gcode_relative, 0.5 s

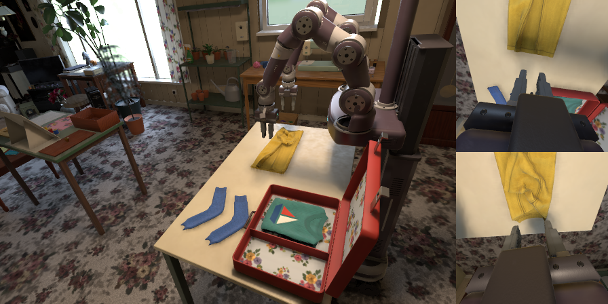R 371 -214 179, -1 0 -100, 100 2 -1, 46. L 396 145 200, 0 0 -100, -99 10 0, 22. Base. Camera 127 1117 770, 37 -76 -54, -92 -37 -11

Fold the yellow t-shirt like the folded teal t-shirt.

T1 G91 G1 X4.7 Y4.9 Z-56.1 A-0.1 B0.0 C16.5 S45.7
